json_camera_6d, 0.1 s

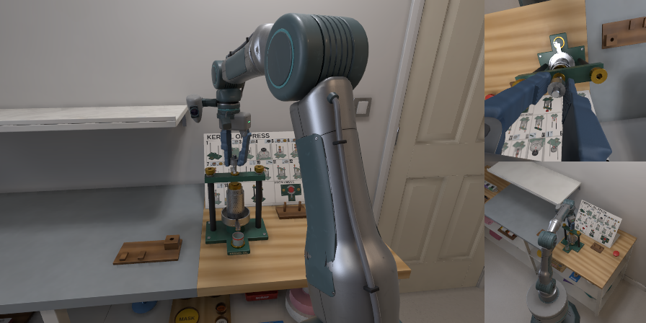R -36 0 764, 1 94 34, -94 -11 33, 26. Base. Camera 515, -1 -94 -35
{"arm": {"position": [-0.036, 0.000, 0.764], "rotation": [-0.347, 0.324, -0.880, -0.938, -0.108, 0.330], "gripper": 0.026}, "base": [0.000, 0.000, 0.000]}

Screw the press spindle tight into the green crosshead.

{"arm": {"position": [-0.032, -0.002, 0.772], "rotation": [-0.780, 0.229, -0.582, -0.625, -0.270, 0.732], "gripper": 0.017}, "base": [0.000, 0.000, 0.000]}
